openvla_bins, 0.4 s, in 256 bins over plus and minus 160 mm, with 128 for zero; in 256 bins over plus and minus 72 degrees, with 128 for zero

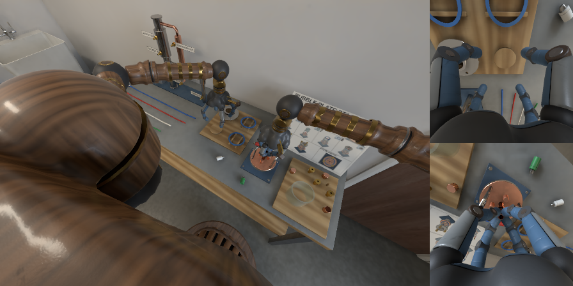R 250 41 756, 0 57 82, -67 -61 43, 8, tips 0 -15 178, 14 0 179, 0 13 179, -15 -1 179. L 21 -155 911, 0 57 82, 21 80 -56, 117, tips 0 68 179, 68 0 179, 0 -68 179, -68 0 179. Camera 1610, 0 -57 -82

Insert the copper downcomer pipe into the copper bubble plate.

129 131 133 128 128 128 0 128 128 128 128 128 128 128 128 128 128 127 128 128 128 128 128 128 128 153 128 128 128 128 128 128 128 128 128 128 128 128
